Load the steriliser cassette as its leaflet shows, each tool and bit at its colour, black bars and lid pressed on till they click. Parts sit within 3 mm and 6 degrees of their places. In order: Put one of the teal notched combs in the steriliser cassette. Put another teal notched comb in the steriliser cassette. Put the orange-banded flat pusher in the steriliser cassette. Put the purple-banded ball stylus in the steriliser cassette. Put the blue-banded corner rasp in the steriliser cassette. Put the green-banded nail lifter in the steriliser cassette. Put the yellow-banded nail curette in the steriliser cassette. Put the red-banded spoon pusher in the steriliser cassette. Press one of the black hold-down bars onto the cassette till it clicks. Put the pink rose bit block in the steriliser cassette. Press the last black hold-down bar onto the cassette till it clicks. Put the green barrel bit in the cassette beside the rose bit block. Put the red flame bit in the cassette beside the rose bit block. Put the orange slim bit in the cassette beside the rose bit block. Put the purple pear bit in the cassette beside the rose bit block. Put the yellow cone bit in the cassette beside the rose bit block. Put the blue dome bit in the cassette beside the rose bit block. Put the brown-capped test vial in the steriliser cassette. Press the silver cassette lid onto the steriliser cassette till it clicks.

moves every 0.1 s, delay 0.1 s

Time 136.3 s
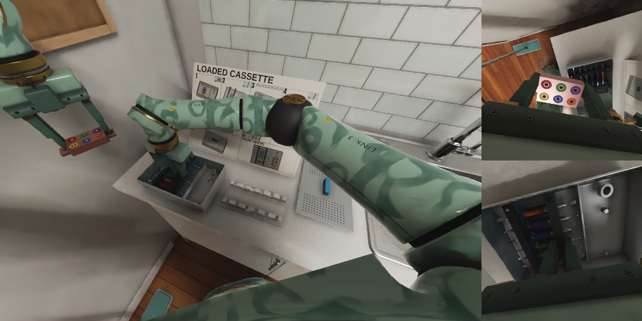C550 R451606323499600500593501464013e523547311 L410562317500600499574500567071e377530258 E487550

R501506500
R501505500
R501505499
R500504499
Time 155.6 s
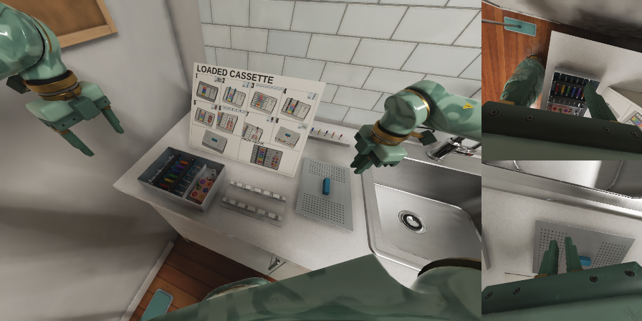C550 R590599326501600500503500400013e633539268 L413571322500600500535500594078e379533261 E487550

R522501556500515499500
R512501560500516499500
R505501561501516500500e474506546
R501501560501515499500e469503546
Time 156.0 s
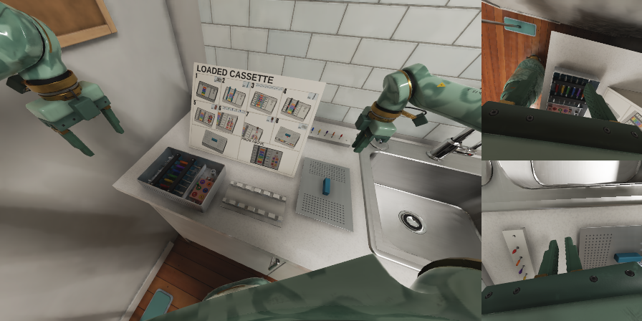C550 R598600350500600499480498402013e627542281 L413571322500600500535500594078e379533261 E487550

R500500555501514499500
R499500544501508499500
R499500531502503499500
R499499515
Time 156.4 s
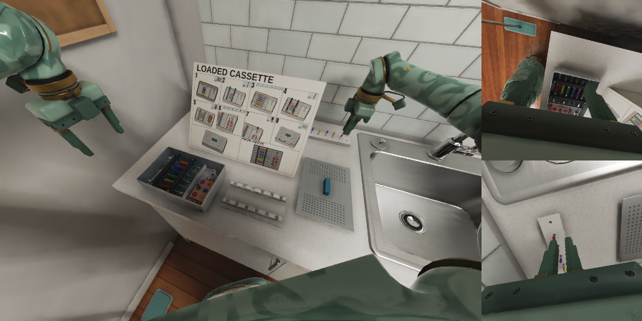C550 R598600370499600499465498406013e614543299 L413571322500600500535500594078e379533261 E487550

R499499505
hold
R499500500500500500500
hold
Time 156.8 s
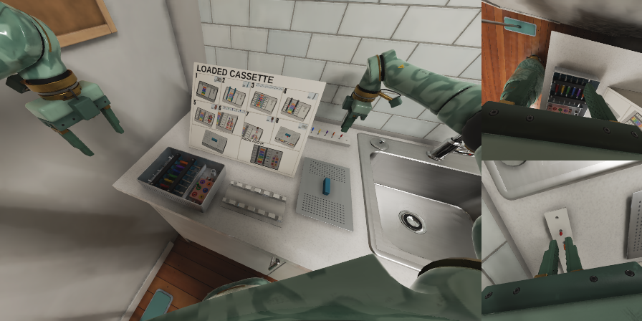C550 R598600373500600500464500407013e610543302 L413571322500600500535500594078e379533261 E487550

hold
R499507500
R499516500
R499518500
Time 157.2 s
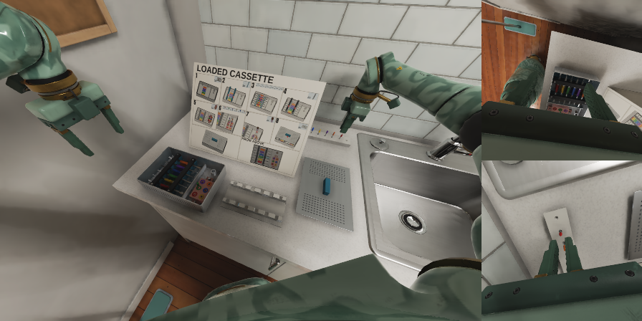C550 R598602373500600500464500407013e610544302 L413571322500600500535500594078e379533261 E487550

R500516499
R501512499
R500508499
R500504499
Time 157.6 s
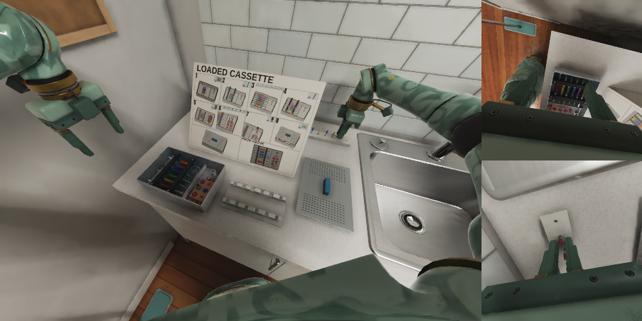C550 R598609373500600500464500407013e609547302 L413571322500600500535500594078e379533261 E487550

hold
hold
R500499500500500500487
hold
R500500500
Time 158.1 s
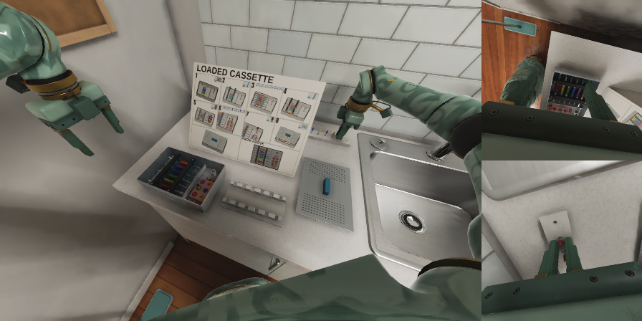C550 R598610373500600500464500407008e609547302 L413571322500600500535500594078e379533261 E487550

hold
hold
hold
R500486499
R498471498
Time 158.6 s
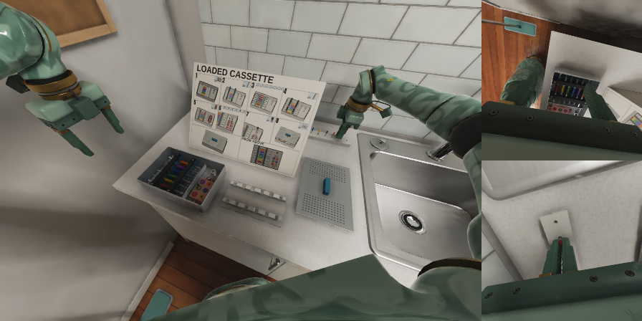C550 R598610373500600500464500407004e609547302 L413571322500600500535500594078e379533261 E487550

R491462489500495500500
R482462478500489500500
R473475465500485500500
R465490454499483500500
